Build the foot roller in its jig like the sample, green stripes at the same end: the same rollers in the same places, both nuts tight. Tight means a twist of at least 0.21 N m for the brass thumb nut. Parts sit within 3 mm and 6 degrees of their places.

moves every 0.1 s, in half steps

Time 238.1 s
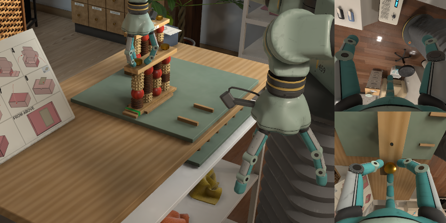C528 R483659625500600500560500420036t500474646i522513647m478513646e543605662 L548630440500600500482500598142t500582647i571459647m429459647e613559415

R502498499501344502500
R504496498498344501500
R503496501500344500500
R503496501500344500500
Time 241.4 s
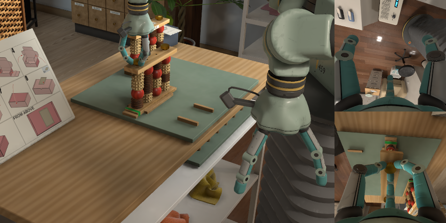C528 R483659625500600500455500590021t500482645i517509646m485510645e544596662 L547630440500600500482500598142t500582647i571459647m429459647e613559416

R503494501500646500500
R503494501500648500500
R503494501500648500500
R504494500500648500500
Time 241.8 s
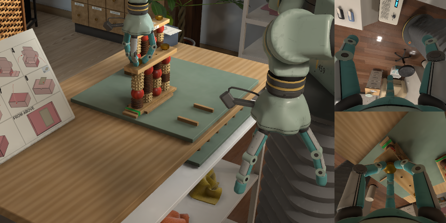C528 R483659625500600500531500595021t500482645i516509646m484510645e544598662 L547630440500600500482500598142t500582647i571459647m429459647e613559416

R504496500500646500500
R502494499502646499500
R503494501502648499500
R503494501502648499500
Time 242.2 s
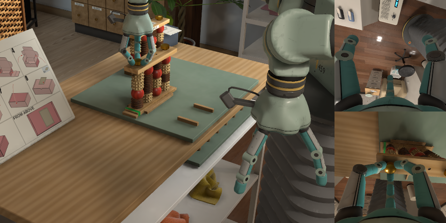C528 R483660625500600500589500546021t500482645i516509646m484510645e544601662 L547630440500600500482500598142t500582647i571459647m429459647e613559415

R503494501500648500500
R504496500500646500500
R504496500500646500500
R504496500500648500500i473487482m524483483
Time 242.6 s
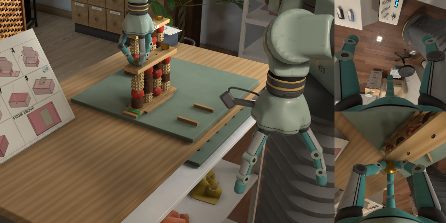C528 R483660625500600500595500470021t500482645i516509646m484509645e544603662 L547630440500600500482500598142t500582647i571459647m429459647e613559415

R503494501500644500500
R503494501500620500500
R502494499500594500500
R502494499500572500500
